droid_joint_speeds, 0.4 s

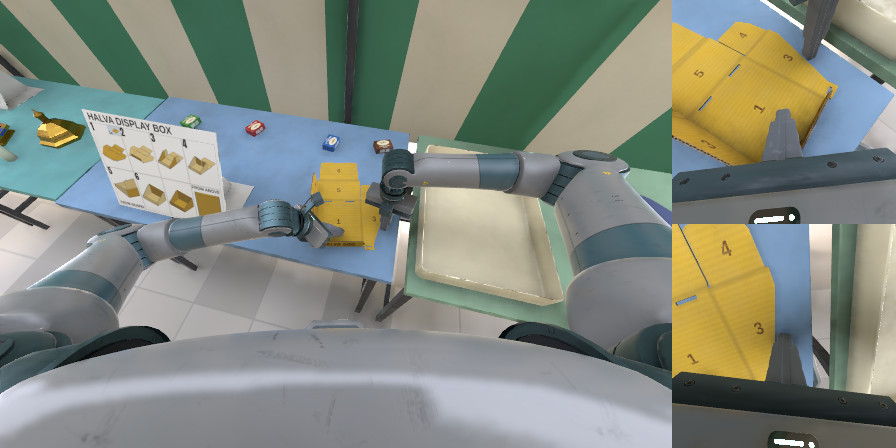R joints 68 37 -92 118 -114 88 110, 485 -163 13, 1 -7 -100, -47 -88 6, 0. L joints 43 36 -77 127 -144 63 35, 460 -14 19, 29 -56 -78, -80 -58 13, 0. Torso joints 737. Base. Head -1 59. Camera 119 -1 646, 51 0 -86, -1 -100 0

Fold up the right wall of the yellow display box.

[0.00, -0.03, 0.02, -0.03, 0.05, 0.00, -0.04, 1.00, 0.00, 0.00, 0.00, 0.00, 0.00, 0.00, 0.00, 1.00, 0.000, 0.000, 0.000, 0.000, 0.00, 0.00]
